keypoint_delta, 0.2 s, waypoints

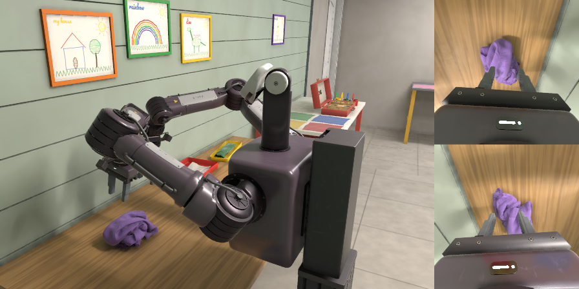R -258 514 1194, -18 98 11, 84 21 -50, 50. L -326 514 1060, -18 98 11, -84 -21 50, 50. Base. Camera 1486, 0 31 95, 100 0 0

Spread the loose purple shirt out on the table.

R500500502500501499500501499 L500500501500501499500501499 B499525500
